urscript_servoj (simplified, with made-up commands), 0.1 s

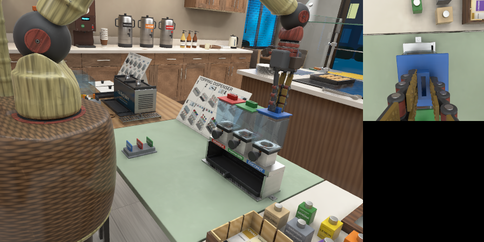R joints 30 33 21 68 -3 60 72, 631 -355 1092, -6 -3 -100, -98 17 5, 17. Torso joints 333. Base. Camera -195 -728 1337, 67 65 -36, 72 -69 8
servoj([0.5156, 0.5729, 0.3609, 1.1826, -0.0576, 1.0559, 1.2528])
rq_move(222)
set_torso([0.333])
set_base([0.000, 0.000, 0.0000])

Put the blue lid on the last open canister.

servoj([0.5092, 0.5829, 0.3605, 1.1747, -0.0578, 1.0537, 1.2592])
rq_move(237)
set_base([0.000, 0.000, 0.0001])
